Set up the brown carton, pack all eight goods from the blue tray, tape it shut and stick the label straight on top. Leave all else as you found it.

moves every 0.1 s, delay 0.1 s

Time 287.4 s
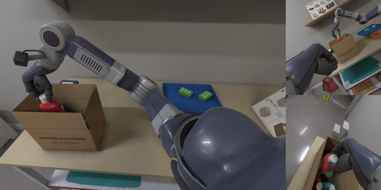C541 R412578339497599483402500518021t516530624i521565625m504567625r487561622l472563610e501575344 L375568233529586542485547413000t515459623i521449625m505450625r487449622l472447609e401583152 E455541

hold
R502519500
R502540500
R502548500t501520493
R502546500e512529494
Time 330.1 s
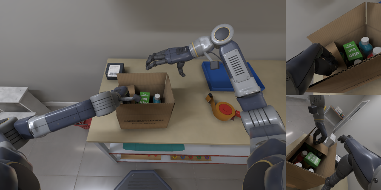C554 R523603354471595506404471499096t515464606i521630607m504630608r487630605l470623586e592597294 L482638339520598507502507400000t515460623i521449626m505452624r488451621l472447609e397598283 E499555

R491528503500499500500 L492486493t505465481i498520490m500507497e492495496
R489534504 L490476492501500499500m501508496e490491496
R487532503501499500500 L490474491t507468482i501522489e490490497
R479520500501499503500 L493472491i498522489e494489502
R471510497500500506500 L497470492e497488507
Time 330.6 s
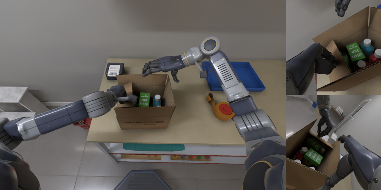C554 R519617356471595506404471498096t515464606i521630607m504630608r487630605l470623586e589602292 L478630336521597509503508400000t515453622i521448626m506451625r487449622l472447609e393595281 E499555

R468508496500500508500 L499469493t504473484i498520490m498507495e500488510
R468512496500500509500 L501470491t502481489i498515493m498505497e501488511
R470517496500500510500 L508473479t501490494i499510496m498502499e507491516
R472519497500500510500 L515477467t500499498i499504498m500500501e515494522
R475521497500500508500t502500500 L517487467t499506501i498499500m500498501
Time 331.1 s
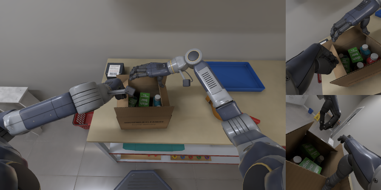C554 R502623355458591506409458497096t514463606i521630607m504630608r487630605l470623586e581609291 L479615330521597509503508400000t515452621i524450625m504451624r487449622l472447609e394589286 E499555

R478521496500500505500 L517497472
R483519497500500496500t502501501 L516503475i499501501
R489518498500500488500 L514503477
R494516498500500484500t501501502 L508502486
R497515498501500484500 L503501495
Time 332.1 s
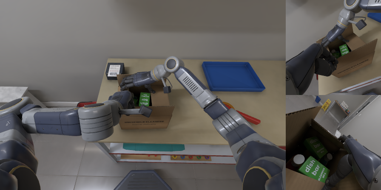C554 R493638354477597507403477497096t515463606i521630607m504630608r487630605l470623586e576608295 L488613314521597509503508400000t513458622i522449626m503450625r487449622l472447609e406591297 E499555

Rt502501502 Li500502500
Lt501499500i499502499
Rt503501502 L501500500m501501500
hold
Lm500501499
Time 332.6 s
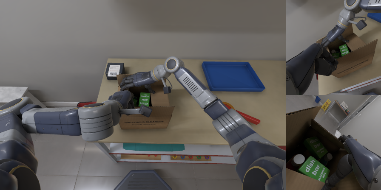C554 R493638354477597507403477497096t515464607i521630607m504630608r487630605l470623586e576608295 L488613314521597509503508400000t514458623i522451625m504450625r487449622l472447609e406591297 E499555

hold
Rt502501500 Li501499500
R502504499499500497500l499503496 L502508499e499499499
R504511499500500490500 L507523500e500504496
R508517499500500485500 L509526510t501499500
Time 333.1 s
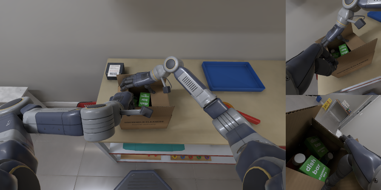C554 R493639354481598506402481497096t515464607i521630607m504630608r487630605l470623585e575607296 L489615314521597509503508400000t513459623i522452625m504450625r487449622l472447609e406591297 E499555

R514521500500501485500t502500500e502491508 L508517524498500500500i500498501
R514520500500501489500m500499501l500501498 L504510533496502500500t501499499
R510513499 L502509536496506500500
Ri501497502m501496503 L501512534498508500500e487492494
Rt504501501i501496502 L501515530501509500500e488494493
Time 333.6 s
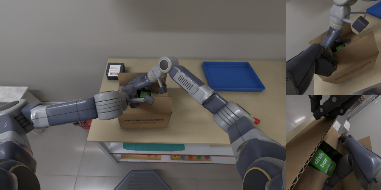C554 R498644356500600508400500497096t514463606i520632605m503634606r487630605l470623586e576603301 L492624329521598503497504400000t514459622i522450626m504453624r488450622l472447609e405592296 E499555

R507499501500500500500i501496503m502493504 L500517523504510499500t500498500i500501500e488499489
R510484503502500499500t503501501i501496504l499502497 L499520516506509499500
R511472506504500499500i501496503m501493504 L499523509507507499500
R510466507505500500500t499500500i500499500m500499500 L500525502508504498500
R507464506506500500500t498499500i499501499m499502499 L500521498507501498500
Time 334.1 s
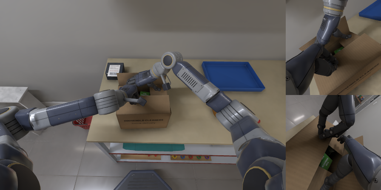C554 R501637357500599512400500497096t518465607i522627609m505627610r487630605l470623586e577601300 L491634338522597508482512402000t514459623i522450626m504453623r488454620l472447609e398592289 E499555

R503463505506500500500t498499499i499502498e507485507 L500512497
R501463505507500500500i500502499e506484508 Li499502499
R500463505508500500500e505485507
R500471510509500501500
R500484520510500501500
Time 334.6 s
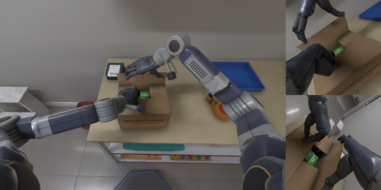C554 R502617361499597525400500497096t516464606i521630607m504630609r487630605l470623586e581594304 L491638337523596513482518403000t514459623i522450625m504453623r488452620l472447609e398597285 E499555

R499493526511500500500
R499495528511500500500
R499500533509500500500 Lm500498502
R498509540
R499521533
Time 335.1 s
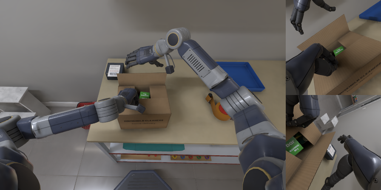C554 R501615378499591542400500497096t516464606i521630607m504630609r487630605l470623586e578591307 L491638337523596513482518403000t514459623i522450625m504453623r488452620l472447609e398597285 E499555

R500533514e493508498 L500504500
R501533490e505518488
R501521469e515522481
R502511459497500500500e516519481
R502510459490500500500e510512487 Lt500499499
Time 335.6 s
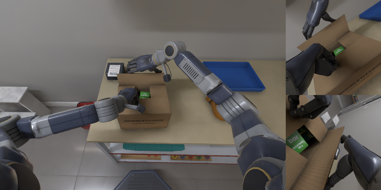C554 R501627376499591542400500497096t516464606i520630607m504630609r487630605l470623586e577596304 L491637337523596513482517403000t514459623i522450625m504453623r488453620l472447609e398597285 E499555

R501513467486500499500e503506494
R500515478486499499500e498502499
R500515484488499499500i504498501
R500516486488499498500i505498502
R500521486486499498500i506497503m500501500
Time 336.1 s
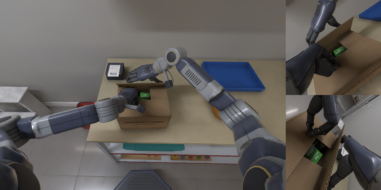C554 R502633362498598521400498498096t513463605i517632605m504630609r487630605l470623586e579600300 L491638337524596513482517403000t514460622i522450625m504454623r488453620l472447609e398597285 E499555

R500529488483499498500i506496504
R500522492486499498500t503501502i506495505 L499498497t500503501i500498501m499493503r499493502l499496501
R500499498493499498500i505495504 L498488492501500500500t500519503i501482504m499480505r497477504l497482503
R500480501t502501502i504495503 L498478488503500499500t500537502i502466502m498463503r498463502l498469501e494493499
R500472501t501501501i503495503 L498474486t500538500i499459499m500463501r499466500l501467497
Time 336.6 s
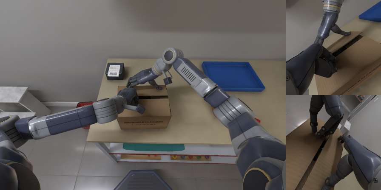C554 R502638358500600500400500498096t516464606i522631607m504631608r487630605l470623586e575599302 L491634335524596514482519403017t514471624i522439628m503440627r486438623l470435612e397597284 E499555

R501470500t499500500i502496503 L496475484502500500500i498474497m501476498r500473497l503477495
R500470500500499500500t499500499 L494476482503500500500t500510499i498488497m501488498r502486498l502490497
R500471501i500499500e500483510 L493477481504500499500m501494498r502494499l502497499
R500472502i498502498 L492478480503500499500t501500500
R500473499i497504498 L490473483502501500500r500501500l501499500
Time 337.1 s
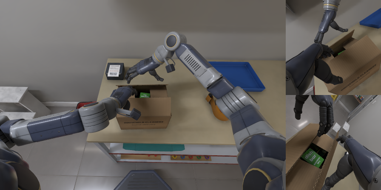C554 R502622360500600500400500497096t516464606i524626609m504631608r487630605l470623585e576592307 L488621327525595520483524405081t514502624i521406626m504406625r487404621l472407607e393594282 E499555

R500474493i498503498 L487463489l500498499e488480501
R501479492 L489467493500500500500t500499500l499498499e490480504
R501490494 L495484496
Ll499497499
hold
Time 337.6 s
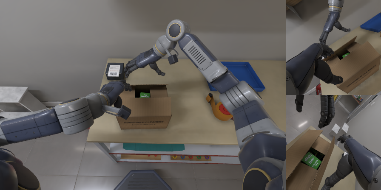C554 R502612358500600500400500497096t516464606i522629607m504631608r487630605l470624585e577588309 L483608323525594521482526405081t515501624i521406625m504405625r487405621l473407608e389587281 E499555

L501500499
hold
E498500
E483498
E454494
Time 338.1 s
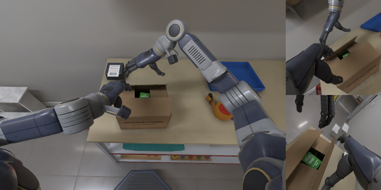C554 R501613358500600500400500497096t516464606i522629607m504631608r487630605l470624585e576588309 L482608322525595521483526405081t515501624i521406625m504405625r487405621l472404607e389587281 E499555

E420489
E391484
E373482
E370481
E383483
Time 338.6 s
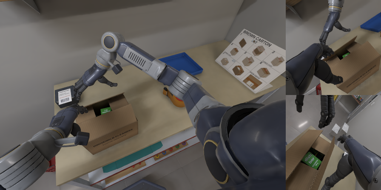C550 R441614342500600500414500449096t516464606i522629607m504631608r487630605l470624585e531589336 L442609302512595530531526408081t515501624i521406625m504405625r487405621l472404607e379588221 E470550

E409487
E445492
hold
hold
hold
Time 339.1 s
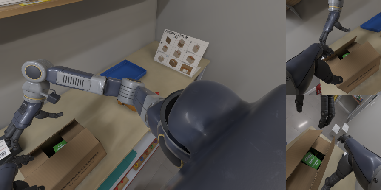C547 R404615311500600500440500420096t516464606i522629607m504631608r487630605l469624584e489590339 L419610274500595533563526427081t515501624i521406625m504405625r487405621l472404607e392589175 E448547

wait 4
Rt500502503i499497504m500498501
Rt502508508i499492509m500493506r500497503l500500501
Rt500516514i500485513m500489510r500491508l501495506
Rt500519513i500481512m500481513r500482514l502487513
Rt501515508i500485508m500487509l502485514
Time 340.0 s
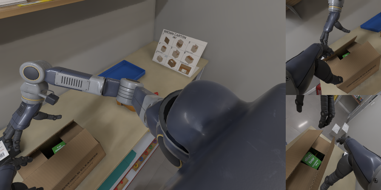C547 R403615311500600500440500420096t517469612i521625613m504626612r487629606l470624585e488590339 L419611274499595533564526427081t515501624i521406625m504405625r487405621l472404607e393589175 E448547

Rt499509503i500491504m500488506r500491506l501490509
Rr500492504l500494504
Rl500495503
R504499503500502500500t499509502i500495502m500494501r500491502l500495503
R519500517499510501500t500516501i500488501m500487500r500487501l500491505
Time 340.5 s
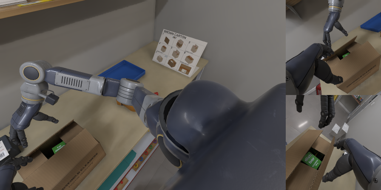C547 R403615311500600500440500420096t515488623i521606624m504607625r487608621l472604602e488590339 L419611274499595533564526427081t515501624i521406625m504405625r487405621l472404607e393589175 E448547

R536500534498519501500t500516501i500489501m500487500r500488500l500489505e546517512
R546501543498524501500t500511500i500489500m500488500r500489500l500489504e556519510
R547503544498524501500t500511500i500489500m500488500r500489500l500488502e555520503
R546505543498523501500t500511500i500489500m500488500r500488500l500490500e551520496
R543507543498523500500t500504500i500490500m500489500r500488500e547518492
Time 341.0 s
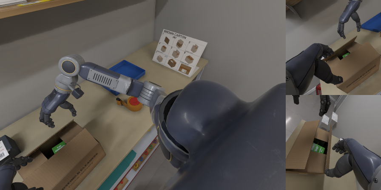C547 R421616328497600498417497445065t515508625i521589626m504588625r487590622l473586610e511599342 L419610274499595533563526427081t515501624i521406625m504405625r487405621l472404607e392589174 E448547

R541511543498524500500t500503500i500496500m500495500r500495500e542517488
R540514543498524499500t500502500i500496500m500497500r500496500e538516485
R540516542498524499500t500508499i500496499m500498500e532515483
R539518542499524499500t500501500i500498500m500499500e527514481
R538521542499523499500t501508499i500495500m500497500e523513481
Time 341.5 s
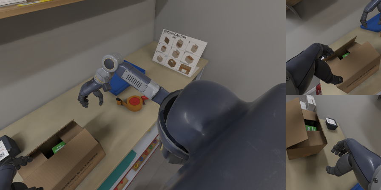C547 R444622352495600495401495487046t515517624i521578625m504578625r487578622l472580609e534609335 L419610274500595533564525427081t515501624i521406625m504405625r487405621l472404607e392589175 E448547

R537522542499523499500t500497500i500500501m500500501e519511482
R538523541499524498500t500497500i500501500m500501500e515510482
R538524541500524498500m500501500e512509484
R539524541500523498500e510507486
R541523540500522498500e508505489
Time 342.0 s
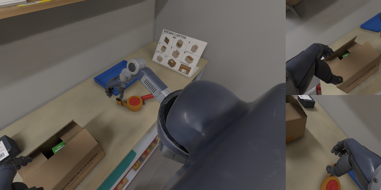C547 R464635376495600495405497532045t515517624i521577626m504577625r487578622l472580609e544615324 L419611274499595533564525427081t515501624i521406625m504405625r487405621l472404607e392589175 E448547

R542522539501522498500e507504491
R542521538501522498500e506503493
R542521537501522498500e504501496
R542522536501522498500
R541524534501523497500
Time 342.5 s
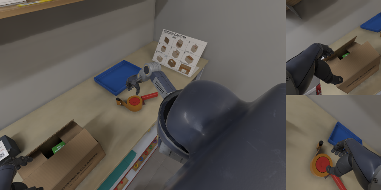C547 R485647396496600496424500565046t515516624i521577626m504577625r487578622l472580609e548617320 L419610274499595533564526427081t515501624i521406625m504405625r487405621l472404607e392589175 E448547

R537526530502524497500
R527527522503524498500
R518527514502522498500
R509516506502514498500
hold
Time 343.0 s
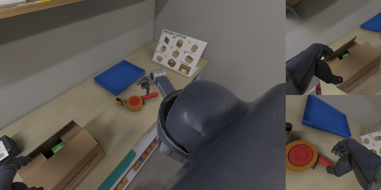C547 R505663412499600499463501593046t515516624i521577625m504577625r487578622l472580609e546619318 L419611274499595533564526427081t515501624i521406625m504405625r487405621l472404607e392589174 E448547

R499499499
hold
R499501498
R497510499
R496521499500499500500e498500501
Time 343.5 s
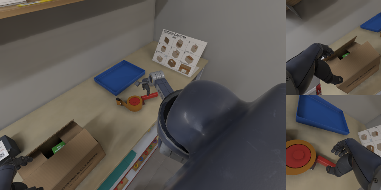C547 R505664413500600500467500595046t515516624i521577625m504577625r487578622l472580609e545620317 L419611274499595533564526427081t515501624i521406625m504405625r487405621l472404607e392589175 E448547

R496526499
R497526499t500504500i500496500m500496500r500496500l500495500
R498522498t500505500i500495500m500495500r500495500l500494500
R499515498t500505500i500495500m500495500r500495500l500494500
R500507499t500504500i500496500m500496500r500497500
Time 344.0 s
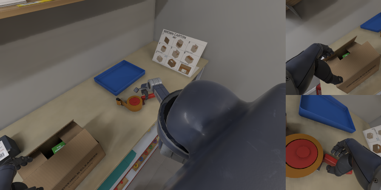C547 R503678413500600500466500594040t515519624i521574626m504574625r487574622l472576609e543621317 L419611274499595533564525427081t515501624i521406625m504405625r487405621l472404607e392589174 E448547

Rt501508499i500495499m500498499r500498500l500499500
Rt500501500i500499500m500499500
R500499499t500506499i500496499m500497499r500493500l500494500
Rt499500500i500498500m500498500r500496500l500496500
Rt500502500i500496500m500496500r500494500l500495500
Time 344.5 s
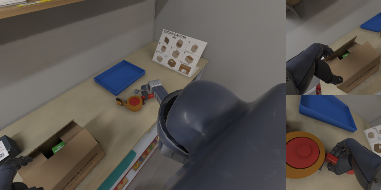C547 R503680413500600500467500594029t515526624i521569625m504570625r487569622l472571609e542621317 L419611274499595533564526427081t515501624i521406625m504405625r487405621l472404607e392589175 E448547

Rt500497501m500496501r500494500l500495500
Ri500497501m500496501l500495500
Ri500496500m500495500r500494500l500495500
Ri500495500m500494500r500499500l500495500
Ri500494500m500494500l500495500
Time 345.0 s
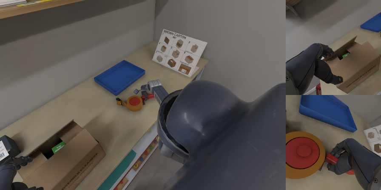C547 R503680413500600500467500594024t515524625i521564626m504564626r487561622l472563609e542621317 L419611274499595533564525427081t515501624i521406625m504405625r487405621l472404607e392589175 E448547

Ri500495500m500495500l500495500
Ri500494500m500500499l500495500
Rt500510498i500496499m500497499r500498499
Rt502526492i499490495m500494497r500496499
Rt504539485i499483492m501490496r501495498l501498499
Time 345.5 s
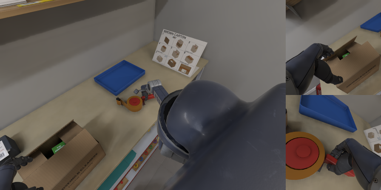C547 R503680413500600500467500594019t515523625i521557626m504558625r487561622l472556609e542621317 L419611274499595533564525427081t515501624i521406625m504405625r487405621l472404607e392589175 E448547

Rt505540483i499481491m501490495r501496498l502497499
R500497499t504540483i499479491m501488495r501496499
R499491499r500498499
R497482498t503539483r500498499
R493471496r500498499l500499500
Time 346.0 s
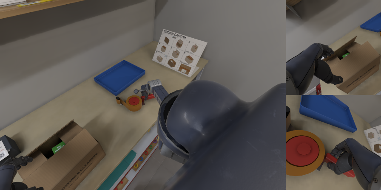C547 R503679413500600500466500594016t517527624i522557626m505557625r488557621l473555609e543621317 L419611274499595533564525427081t515501624i521406625m504405625r487405621l472404607e392589174 E448547

R488462494
R483457493e503495507
R479456491e502493511
R475458489
R471462488499499501500
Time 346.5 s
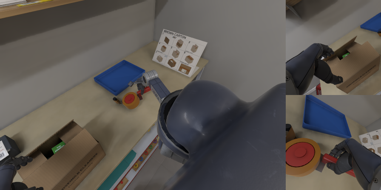C547 R497662411501600501467499594016t517526625i523557626m505556625r488556620l473555609e544620318 L419610274499595533564525427081t515501624i521406625m504405625r487405621l472404607e392589174 E448547

R467465487
R467466487t502540482m500490495r500499500l500498499
R480460491
R494455496e500483519
R500468498e502487514
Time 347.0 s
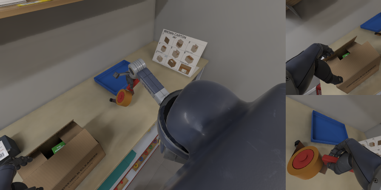C547 R480640404501600500466500594016t517526624i523557626m505557624r488557620l473553608e540616325 L419610274499595533564525427081t515501624i521406625m504405625r487405621l472404607e393589174 E448547

Re501495506
R501498499i496478489l501500500
hold
hold
hold
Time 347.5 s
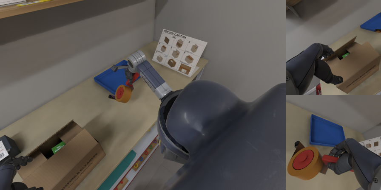C547 R480632404501600500466500594016t516526624i524557626m505557624r488557621l473554609e540613329 L419610274499595533564525427081t515501624i521406625m504405625r487405621l472404607e392589174 E448547

hold
R500498497
hold
hold
hold
R500491498504493502500 L502500522t500505500i500495500m500495500r500495500l500496498
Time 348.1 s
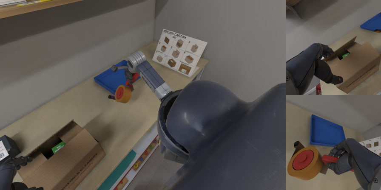C547 R480633404500600500466500594016t516526624i524557626m505557624r488557621l473554609e540613329 L419610274499595533564525427081t515501624i521406625m504405625r487405621l472404607e392589174 E448547

R501485497509486502500 L505500545500499498500e488503559
R502485498510484502500 L508500554499499497500i500496500e491499566
R502486498510484502500 L508498554498500496500e496496560
R502486497510484502500 L507496553497502494500e500492555
R502486496510483502500 L507493552497504492500e503489549
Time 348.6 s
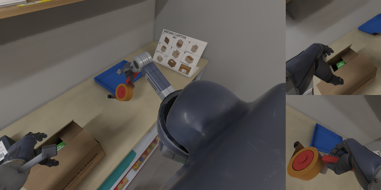C547 R480627404497599515446486583016t516526624i524557626m505557624r488557621l473554609e545615324 L421611296504595530565521427091t515506624i521400625m504400625r487400622l472402606e389589201 E448547

R502486496511483502500 L506491551498506491500e505489541
R502487496511483501500 L504492552501508489500e507493533
R503488497510483501500t504540482i496478489l502499500 L502495552504510488500e509499526
R503487498509483501500 L501496548507510489500e510503521
R503487499509483501500 L500497529506506494500
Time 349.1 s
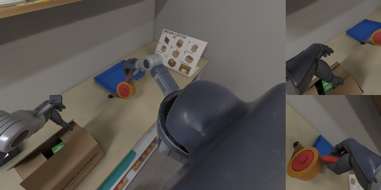C547 R480621404487594532423470557016t516526624i522557626m505557624r488557621l473554609e550616320 L425608325525593526557507418091t515506624i521400625m504400625r487400622l472402606e392584223 E448547

R503487498509483501500i501478490 L499498508
R504485498509483501500 L499498498502500500500
R503484498509482501500i502479490l499500500
R503485500508482501500
R503484501507482501500
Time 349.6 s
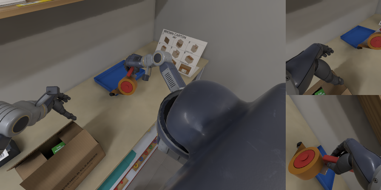C547 R481614405474587542410462523015t516527624i518558625m505557625r488556620l474554609e554613320 L425607333532590529553508416091t515506624i521400625m504400625r487400622l472402606e394585225 E448547

R504484501506482500500t503539482i499478489l500499500
R504483501506481500500e503482518
R504482501506481501500e501481519
R504482501506481501500e498481519
R504482501507481501500i501477490m500489495l501498499e496479520
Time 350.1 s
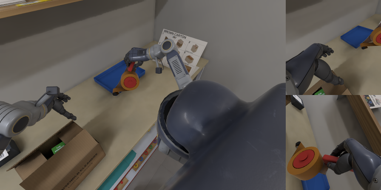C547 R483606406459581541409461486015t516527624i518558625m505557625r488557621l472554609e555605328 L425607333531590529553508416091t515506624i521400625m504400625r487400622l472402606e394585225 E448547

R504482501507482500500
R504483501507482500500
R504484501506482500500
R505484502506482500500
R505484502507481499500t501539483i497477489l501499500
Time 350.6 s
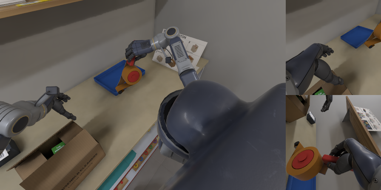C547 R484598408445576534421465450015t517527624i522558626m505557625r488557621l472553609e552594339 L425607333531590529553509416091t515506624i521400625m504400625r487400622l472402606e393585225 E448547

R504484501507481499500
R504484501506483500500
R502489499504490500500
R501495498
hold
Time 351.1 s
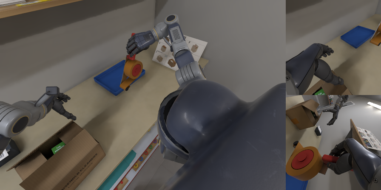C547 R486591409436573524440472425016t517527624i523558626m505557625r488557621l472554609e545579348 L425607333531590529553509416091t515506624i521400625m504400625r487400622l472402606e394585225 E448547

hold
hold
hold
Rl502497499 L500500497
L500499496
hold
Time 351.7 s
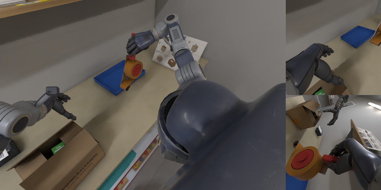C547 R486591409436573524440472425016t517527624i523558626m505557625r488557621l473554609e545579348 L425607333531590529553509416091t515506624i521400625m504400625r487400622l472402606e393585225 E448547

hold
hold
B499503500
B498513500
B497527501
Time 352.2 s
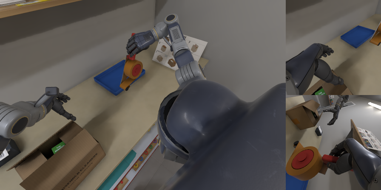C547 R486591409436573524440472425016t517527624i523558626m505557625r488557621l473553609e545579347 L425607332531590529553508416091t515506624i521400625m504400625r487400622l472402606e393585224 E448547

Rt500539483i497477489l502498499 B496540501
B494550502
L496499493 B493556502
B493559502
R503499499500500500500 B493558501
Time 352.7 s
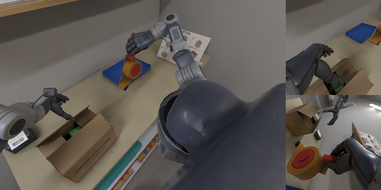C547 R486590409436573524440473425015t516527624i520558626m504557625r488557621l473553609e547579351 L425607332532590529553509416091t515506624i521400625m504400625r487400622l472402606e395586227 E448547

B493553501
B494545502
B496534502
B498522501
hold
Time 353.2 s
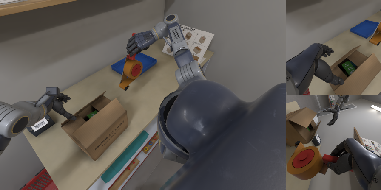C547 R486590410437573524440473425015t516527624i520558626m504557625r488557621l473553609e546579351 L425607333532590529553509416091t515506624i521400625m504400625r487400622l472402606e395586228 E448547

hold
Rt499538483m500488495l502499499
hold
hold
hold
